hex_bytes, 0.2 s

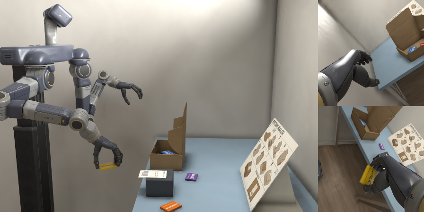R -221 514 1347, -1 100 0, 86 1 52, 65, tips 15 8 124, 22 87 125, 4 88 125, -12 87 122, -28 84 109. L -152 367 2024, 44 89 -9, -87 45 18, 66, tips 15 -7 125, 21 -88 126, 4 -87 125, -12 -88 122, -27 -90 109. Base. Camera 1486, 0 20 98, 100 1 0

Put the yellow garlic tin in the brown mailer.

97C98A84E7F27F17CF7A6800800800800800800800800800800800800800800800800800800800800800508800800800800800800800800800800800800800800800800800800
